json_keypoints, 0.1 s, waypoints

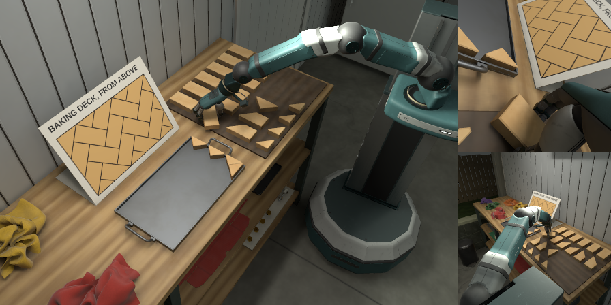R 403 -677 31, -13 -10 -99, 62 -78 0, 48, tips 15 15 124, 21 78 125, 4 78 125. Base. Camera 1367 -126 1114, -59 -28 -76, -46 89 3
{"arm": {"points": [417.6, -665.0, 149.3, 381.5, -650.8, 30.8, 423.6, -703.8, 30.9], "thumb": [15.4, 15.0, 124.2], "index": [20.8, 77.5, 125.3], "middle": [3.9, 77.8, 124.9]}, "base": [0.0, 0.0, 0.000]}

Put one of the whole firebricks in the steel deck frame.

{"arm": {"points": [417.2, -665.0, 161.8, 385.6, -656.0, 43.3, 419.1, -698.1, 43.4], "thumb": [17.2, 38.9, 119.1], "index": [20.8, 61.7, 122.0], "middle": [4.1, 68.1, 122.9]}, "base": [-0.6, 0.0, 0.000]}
